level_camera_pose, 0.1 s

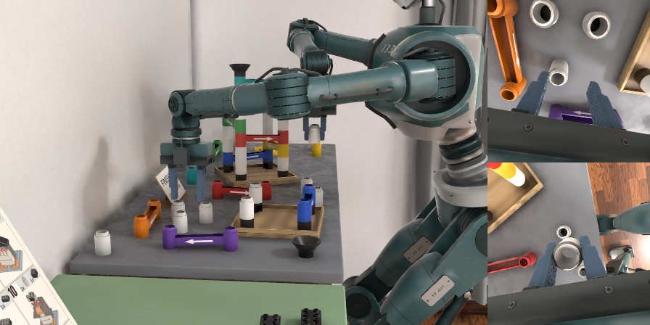R 185 315 1739, 4 94 35, 99 0 -12, 31. L -132 401 1464, 0 100 -4, 97 0 -24, 52. Base. Camera 486, 0 22 98, 100 1 0
R546579685504594535599500488031 L467600616500600496597500476052 B500500500

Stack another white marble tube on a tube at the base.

R544574673504594534599500488000 L463602614500600500599500486052
